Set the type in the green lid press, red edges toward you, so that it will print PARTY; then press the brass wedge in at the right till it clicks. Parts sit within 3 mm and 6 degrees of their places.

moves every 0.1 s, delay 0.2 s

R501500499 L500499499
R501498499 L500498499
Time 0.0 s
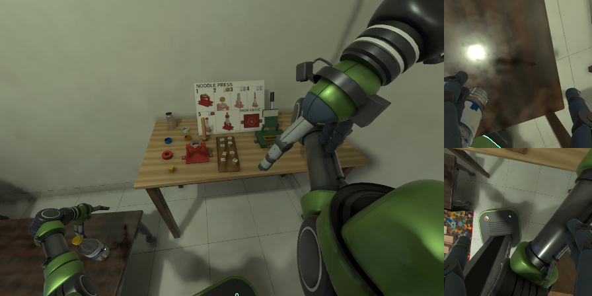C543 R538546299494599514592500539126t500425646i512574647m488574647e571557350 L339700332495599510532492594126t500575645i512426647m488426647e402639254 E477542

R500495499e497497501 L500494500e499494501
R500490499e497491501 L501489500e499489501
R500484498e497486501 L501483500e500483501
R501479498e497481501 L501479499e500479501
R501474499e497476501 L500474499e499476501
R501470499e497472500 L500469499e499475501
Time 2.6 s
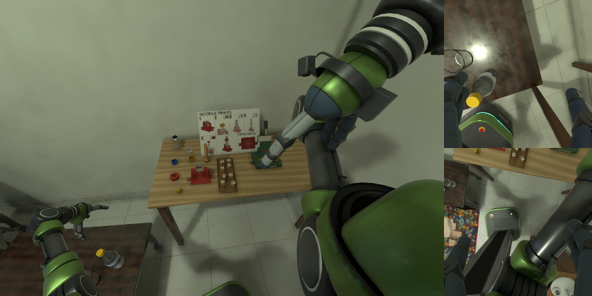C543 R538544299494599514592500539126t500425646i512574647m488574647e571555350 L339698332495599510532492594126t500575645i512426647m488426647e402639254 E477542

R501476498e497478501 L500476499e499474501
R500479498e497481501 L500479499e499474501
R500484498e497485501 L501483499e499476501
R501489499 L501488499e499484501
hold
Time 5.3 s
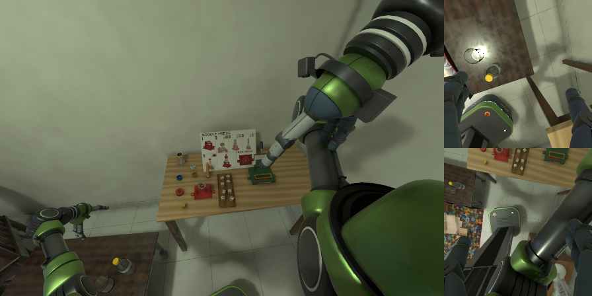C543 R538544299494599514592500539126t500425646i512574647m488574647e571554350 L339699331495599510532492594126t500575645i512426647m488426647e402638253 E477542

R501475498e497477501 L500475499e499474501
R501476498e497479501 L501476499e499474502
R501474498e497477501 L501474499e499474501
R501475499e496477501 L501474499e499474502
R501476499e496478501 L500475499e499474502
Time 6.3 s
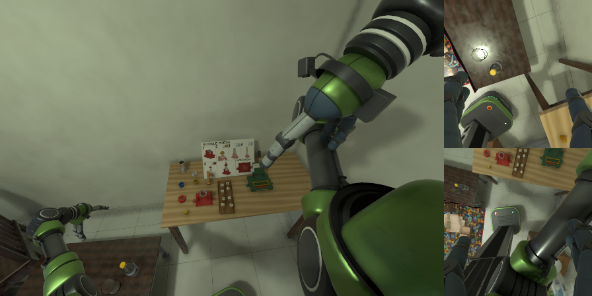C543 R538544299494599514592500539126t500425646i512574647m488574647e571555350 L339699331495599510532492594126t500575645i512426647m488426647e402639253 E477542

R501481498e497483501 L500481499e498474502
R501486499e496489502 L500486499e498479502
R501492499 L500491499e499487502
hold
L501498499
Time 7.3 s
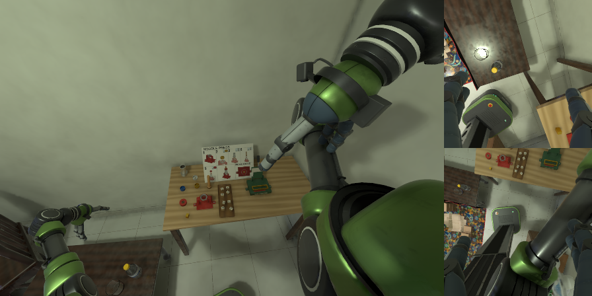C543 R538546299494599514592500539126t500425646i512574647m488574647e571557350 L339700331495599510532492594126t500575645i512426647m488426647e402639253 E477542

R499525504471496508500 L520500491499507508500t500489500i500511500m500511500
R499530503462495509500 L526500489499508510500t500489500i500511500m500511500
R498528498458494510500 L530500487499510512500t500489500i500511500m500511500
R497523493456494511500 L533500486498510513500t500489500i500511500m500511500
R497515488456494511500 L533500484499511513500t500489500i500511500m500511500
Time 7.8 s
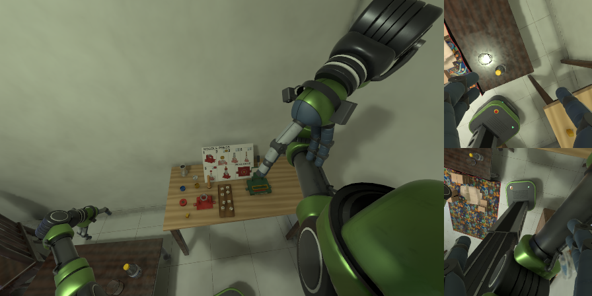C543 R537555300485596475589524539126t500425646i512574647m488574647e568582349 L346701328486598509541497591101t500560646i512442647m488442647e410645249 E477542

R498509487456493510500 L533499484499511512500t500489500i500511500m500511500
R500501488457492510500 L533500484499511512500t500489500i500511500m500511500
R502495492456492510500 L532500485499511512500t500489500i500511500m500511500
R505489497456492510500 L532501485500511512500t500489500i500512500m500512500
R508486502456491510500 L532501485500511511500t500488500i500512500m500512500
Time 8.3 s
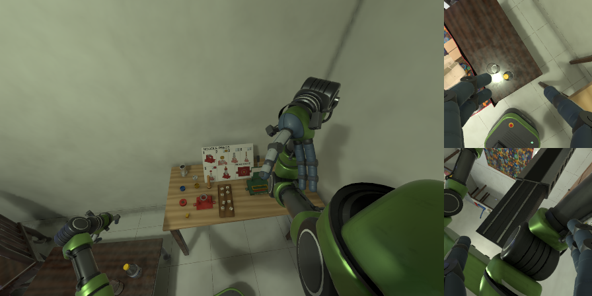C543 R536559294478553418578560518126t500425646i512574647m488574647e561622332 L361701322467594512555509583067t500543646i512458647m488458647e426654238 E477542

R511482509457491510500 L533501485501511511500t500495499i500504499m500504499
R514481515457490510500 L533500484501510510500t500482495i500514497m500514497
R517481523457489511500 L533501484501511510500t500495499i500504499m500504499
R520483529457488511500 L532501484501511509500t500483495i500513497m500513497
R523486538457487511500 L531501485502511509500t500506502i500497501m500497501
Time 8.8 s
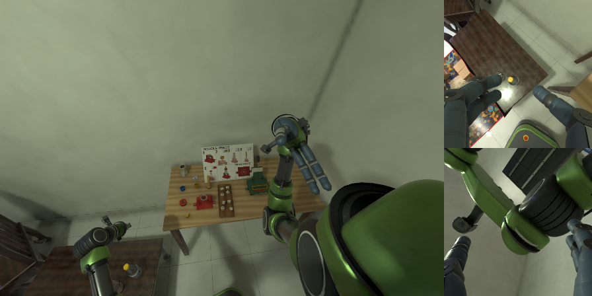C543 R541550298489484402568571481126t500425646i512574647m488574647e554644308 L375701316454587519566519573034t500525644i512473645m488473645e440658224 E477542

R524490544457487511500 L532501485502511509500
R526497551457486512500 L532501485502511508500i500494502m500494502
R526504556458486513500 L532501484502511507500t500504501
R526512560459485514500 L532500484502511507500
R525519561461485514500 L531500484502511507500
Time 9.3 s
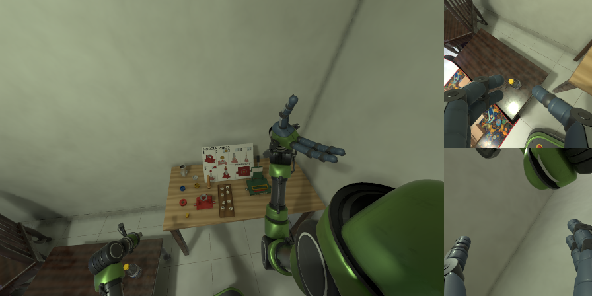C543 R552544319515426434563559449126t500425646i512574647m488574647e550655286 L390701310447579530575527561038t500528645i512473646m488473646e450658210 E477542

R523527560462486515500 L531501485502511506500
R521533558464486515500 L531501485503511505500
R518539555466487515500 L532501485503511504500
R516544552467487515500 L532500485503512504500
R513549549468488515500 L531500485502512503500
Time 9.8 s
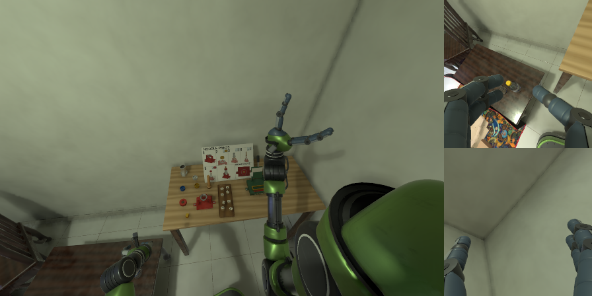C542 R564555348543410492565537434126t500425646i512574647m488574647e548658269 L404702303445572542581533548039t500529645i512472646m488472646e457655195 E477542

R511553545469488515500 L531500484502511503500
R507557540470489516500 L531501484503511502500
R505560536471489516500 L531501485503511502500
R501563531471489516500 L531501485503512501500
R499566527471490516500 L531500485502512501500
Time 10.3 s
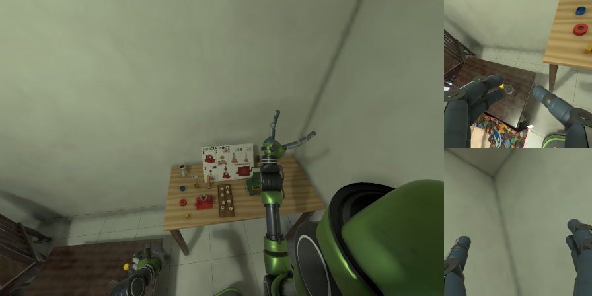C542 R569580372559432542571520433126t500425646i512574647m488574647e548658259 L419702297451568554587536534039t500529645i512472646m488472646e459650180 E477542

R496568521471491516500 L531500485502511500500
R494569517472492516500 L531500485502511500500
R491569512472492516500 L531501485502511500500
R489570508472492516500 L531501485502511500500
R486570502472493516500 L531501485502511499500
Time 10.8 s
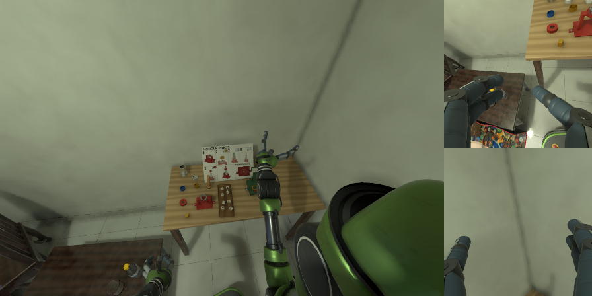C542 R568612384563474573577509437126t500425646i512574647m488574647e548658252 L433702291461565565591536520039t500529645i512472646m488472646e456645169 E477542

R484570497472493516500 L530501485501511499500
R482568490471494516500 L528500486501511499500
R481564486472494515500 L526500487501510499500
R483553485476495512500 L522500490501508498500
R486541487481496509500 L518500492501506498500
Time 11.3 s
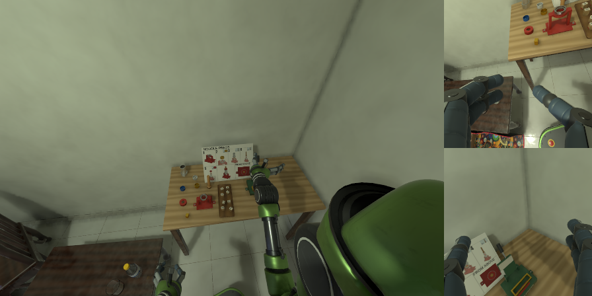C542 R561645384554524580582503443126t500425646i512574647m488574647e548658247 L447702284473564572594535504039t500529645i512472646m488472646e447640161 E477542

R492525492489498506500 L511500496501504499500
hold
hold
hold
hold
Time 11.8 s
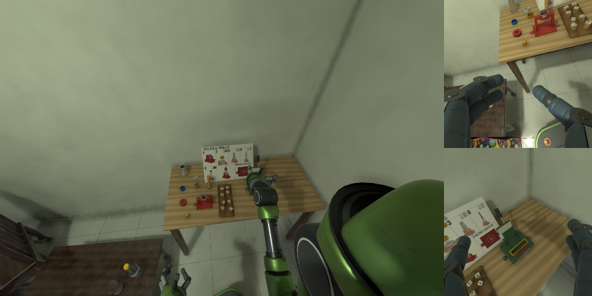C542 R556660380547547575585501447126t500425646i512574647m488574647e549657245 L453703282479563574594533498039t500529645i512472646m488472646e441638158 E477542

hold
hold
R500499499
hold
R500499499
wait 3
B502499499
B506496498
L500500500 B513491495
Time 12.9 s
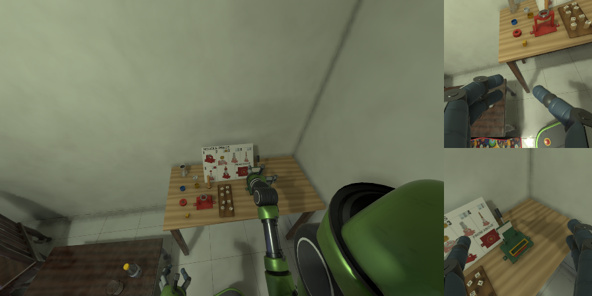C542 R556660380547546575585501447126t500425646i512574647m488574647e549657245 L453703282479564574594533498039t500529645i512472646m488472646e441638158 E477542

R501501503499500500500 B520485492
B526481490
B532477488
B538472486
B543468484
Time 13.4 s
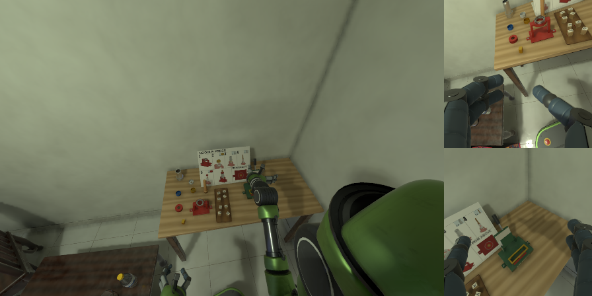C542 R556659380547547575585500447126t500425646i512574647m488574647e548658245 L453703283479563575594533498039t500529645i512472646m488472646e441638157 E477542

B546466482
B549464480
B552461479
B555459479
B556459479
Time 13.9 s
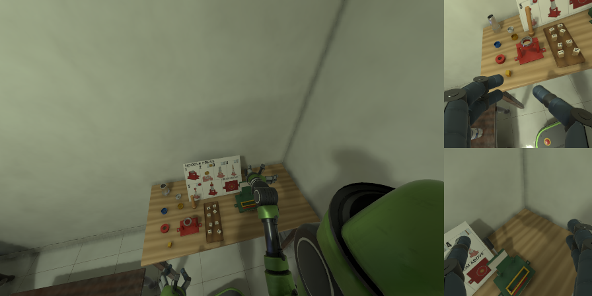C542 R556659380547547575585500447126t500425646i512574647m488574647e549657246 L453703282479563574594533498039t500529645i512472646m488472646e441637159 E477542

B556459478
B556459478
B555459479
B552461480
B549464481
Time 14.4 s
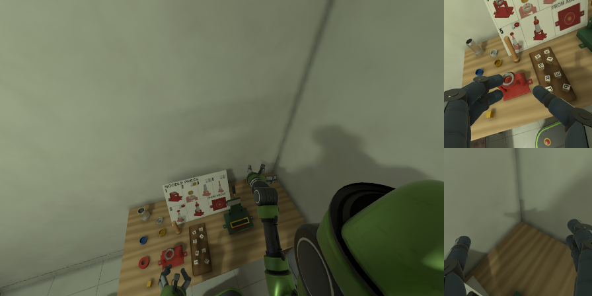C542 R556660380547547575585500447126t500425646i512574647m488574647e548657242 L453703282479564574594533498039t500529645i512472646m488472646e441637154 E477542

B546466482
B542469484
B537473485
B532477487
B526481490
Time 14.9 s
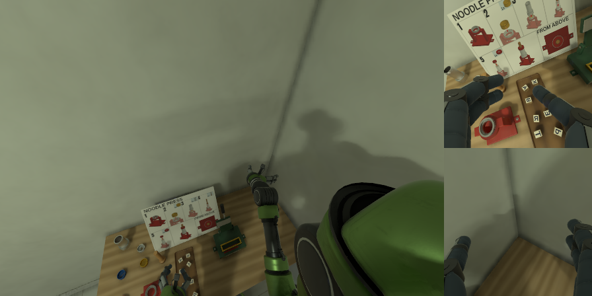C543 R556660379547547575585500447126t500425646i512574647m488574647e548657243 L453703281479564574594533498039t500529645i512472646m488472646e440637154 E477542

B520486493
B513491495
hold
hold
hold
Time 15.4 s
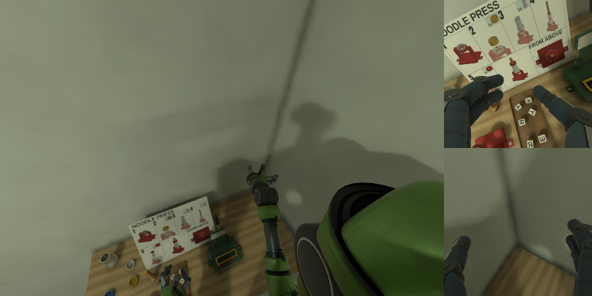C543 R556660379547547575585500447126t500425646i512574647m488574647e548657244 L453703281479564574594533498039t500529645i512472646m488472646e440637156 E477542

hold
hold
hold
hold
hold
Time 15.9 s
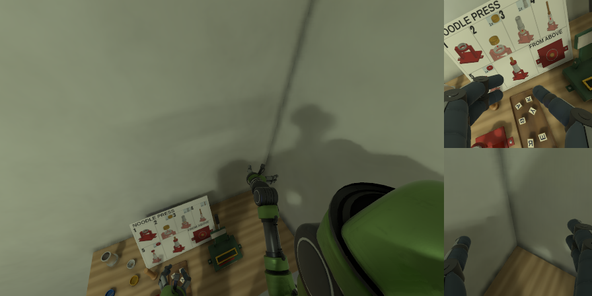C542 R556659380547547575585500447126t500425646i512574647m488574647e549657247 L453703282479563574594533498039t500529645i512472646m488472646e441638159 E477542

hold
hold
E504503
E524520
E554545
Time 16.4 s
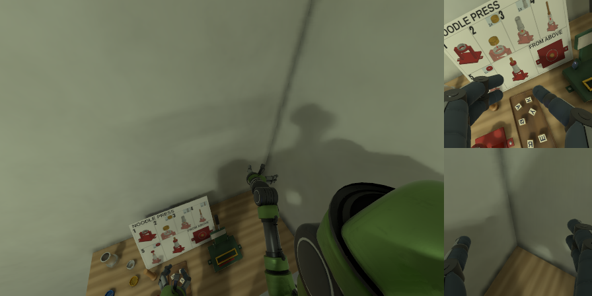C542 R556659380547547575585500447126t500425646i512574647m488574647e549657246 L453703282479564574594533498039t500529645i512472646m488472646e441637158 E477542

E584569
E600582
E596579
E571559
hold
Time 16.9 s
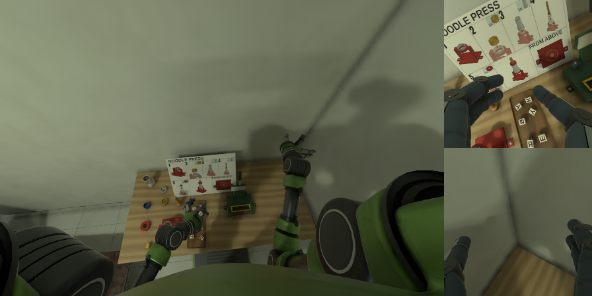C559 R606654356570547554561500421126t500425646i512574647m488574647e552651233 L475697300506564577588533465039t500529645i512472646m488472646e421632188 E498559

hold
hold
hold
hold
hold
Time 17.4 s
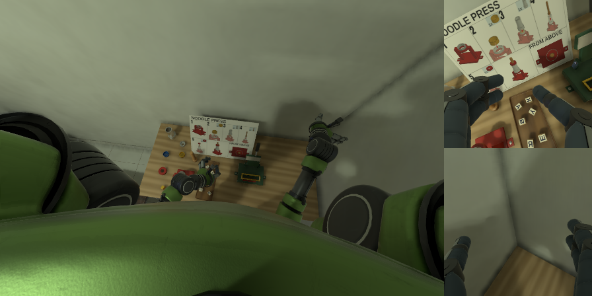C568 R627651338579547540545500411126t500425646i512574647m488574647e551649227 L488694307521564574580533449039t500529645i512472646m488472646e414629208 E508568

hold
L499501500497504501500t500495500i500505500m500505500
L499503501494508503500
L499504502490514505500
L500506502487518507500t500492498i500506499m500506499
L499513502485521509500t500499500i500501500m500501500
L499523503485522511500
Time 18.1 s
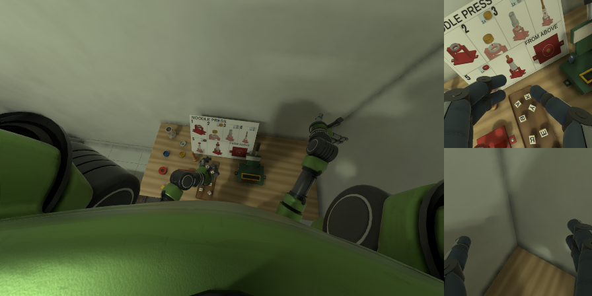C568 R627651338579547540545500411126t500425646i512574647m488574647e552649227 L488695308525569568574532441030t500524645i512477646m488477646e423631206 E509568

L498538503487519510500
L498550502490516509500
L498557501492513508500
L499559501493513509500
L500559500493512509500
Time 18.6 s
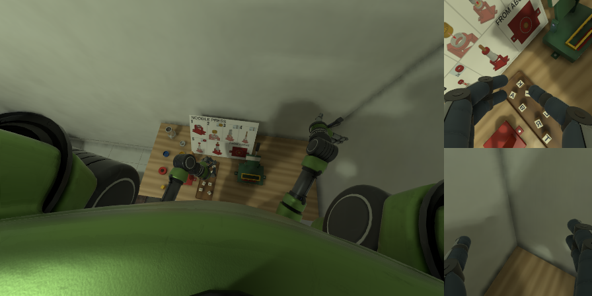C568 R627651338579547540545500411126t500425646i512574647m488574647e551649227 L488708308531584544547526416028t500523645i512478646m488478646e437641217 E509568

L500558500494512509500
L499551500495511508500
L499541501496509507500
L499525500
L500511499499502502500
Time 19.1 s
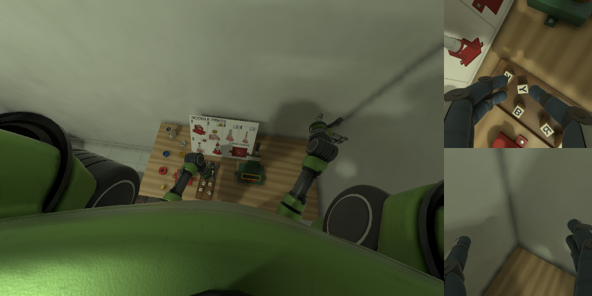C568 R627651338579547540545500411126t500425646i512574647m488574647e551649227 L488733308527591530528523407028t500523645i512478646m488478646e441647234 E509568

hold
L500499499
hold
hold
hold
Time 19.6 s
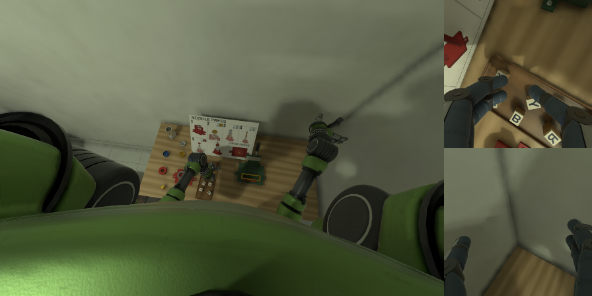C568 R627651338579547540545500411126t500425646i512574647m488574647e551649227 L487742308524593526521521405028t500523645i512478646m488478646e442648238 E509568

L494503489496498507500t500498500i500502500m500502500
L490508479492497514500t500491497i500507498m500507498
L491518479492497513500t500496499i500503499m500503499
L495525487495498508500t500490497i500508498m500508498
L497520495t500504502i500497501m500497501
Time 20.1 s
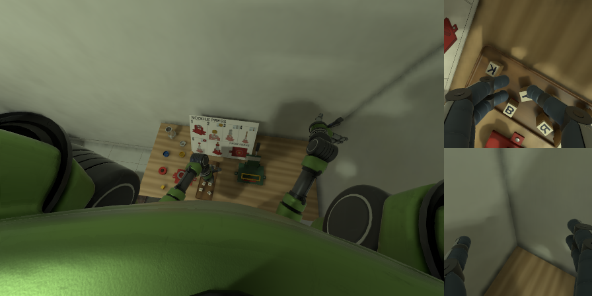C568 R627651338579547540545500411126t500425646i512574647m488574647e551649227 L485744304514597521521518404020t500519644i512482646m488482646e441648239 E509568

L499510498
Lt500507502
L500500499t500503501
hold
hold
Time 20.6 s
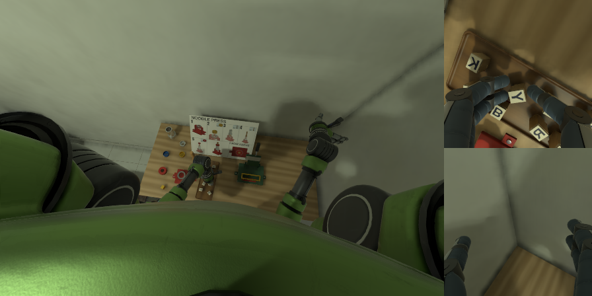C568 R627651338579547540545500411126t500425646i512574647m488574647e551649227 L484750302509598518522516404024t500521645i512480646m488480646e442649242 E509568

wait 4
Lt500494500i500507501m500507501
Li500510501m500510501
Lt500494500i500505500m500505500
Lt500498499i500503499
Lt500495498i500502499m500504498
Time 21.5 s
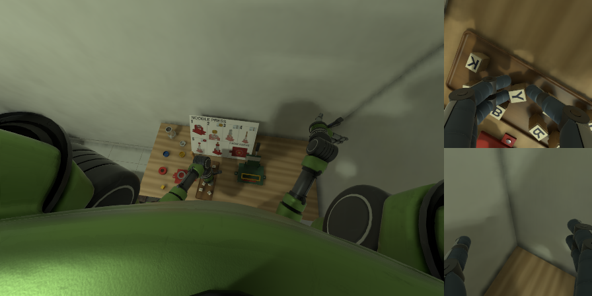C568 R627651338579547540545500411126t500425646i512574647m488574647e551649227 L484750302509598518522516404020t500520646i512482647m488482647e442649242 E509568

Lt500492497i500504498m500508497
Lt500490496i500506497m500510496
Li500505498
L500491499m500511496
L500477499500501500500m500512496
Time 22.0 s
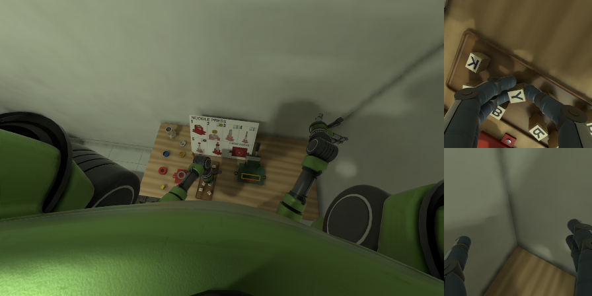C568 R627651338579547540545500411126t500425646i512574647m488574647e551649227 L484750302509598518522516404013t500516645i512489646m488483647e442649242 E509568

L504469499500509500500t500493498
L509472498500521500500
L514481499501532500500
L517490499501537500500
L518495499500539501500
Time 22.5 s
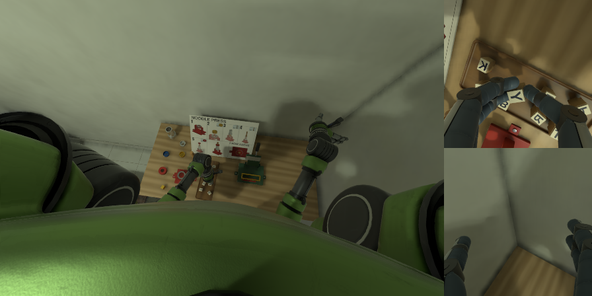C568 R627651338579547540545500411126t500425646i512574647m488574647e551649227 L486741302511598517511516402010t500515645i512493644m488483647e440648240 E509568

L518498499500539501500
L518497500500539501500
L517498499500539500500
L517497499500539500500
L518498499500539500500
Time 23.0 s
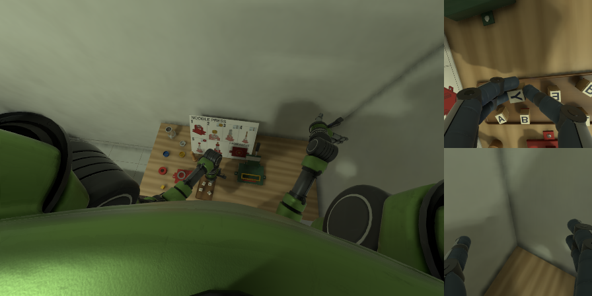C568 R627651338579547540545500411126t500425646i512574647m488574647e551649227 L494738301519598509453517413010t500515645i512493644m488483647e443649248 E509568

L518497499501538500500
L518497499501538500500
L518497499501539500500
L518497499500539500500
L518498499500539500500
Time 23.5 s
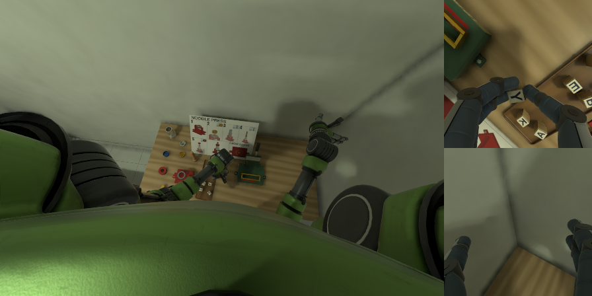C568 R627651338579547540545500411126t500425646i512574647m488574647e551649227 L502737301520598497412517456010t500515645i512493644m488483647e447650254 E509568

L518497498500539500500
L519497498501539500500
L518497498500539499500
L518497499500538499500
L518498499500538499500
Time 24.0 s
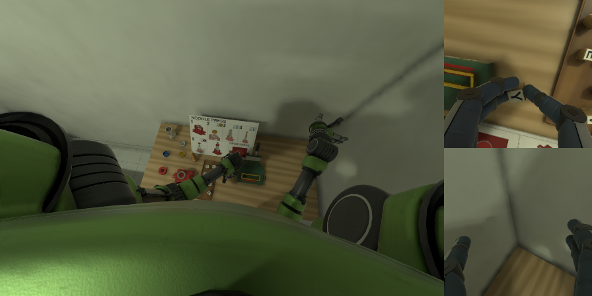C568 R627651338579547540545500411126t500425646i512574647m488574647e551649227 L509736301516598487402517510010t500515645i512493644m488483647e453650258 E509568

L518498498501539500500
L519497498501539499500
L519497498500539499500
L518497498500538499500
L518497498500539500500
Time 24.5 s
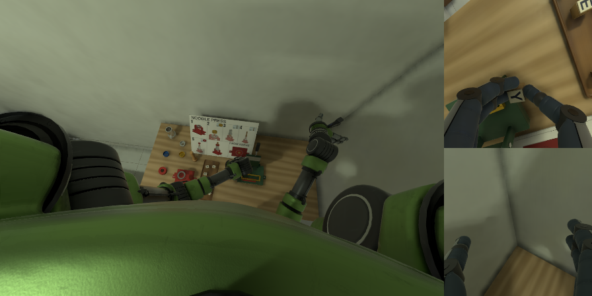C568 R627651338579547540545500411126t500425646i512574647m488574647e551649227 L519735300504598480430517570010t500515645i512493644m488483647e457649260 E509568

L518497498500539500500m500513495
L518497498500539500500
L518498498500538499500
L518498498500538499500
L518497498500539499500
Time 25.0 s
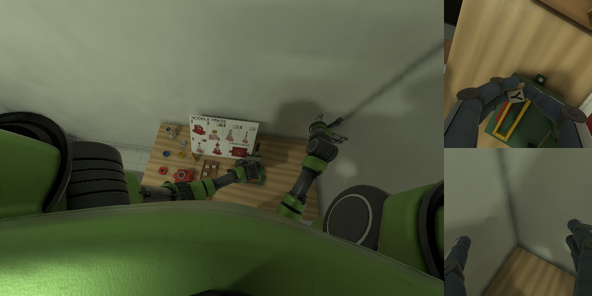C568 R627651338579547540545500411126t500425646i512574647m488574647e551649227 L526734300493598480478518596010t500515645i512493644m488483647e460649260 E509568

L517497497500536499500
L514497498500532499500
L510498498500523500500
L505499499
L502499499500504499500
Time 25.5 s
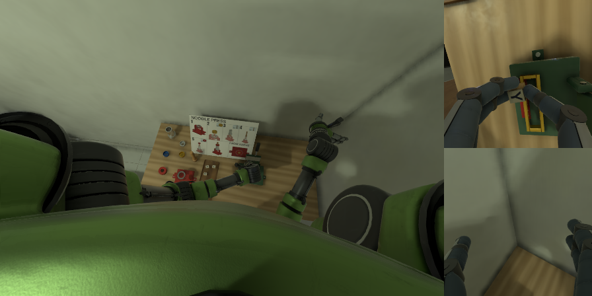C568 R627651338579547540545500411126t500425646i512574647m488574647e551649227 L535733299483598488540518590010t500515645i512493644m488483647e461649260 E509568

hold
hold
L499500499500500500500
hold
hold
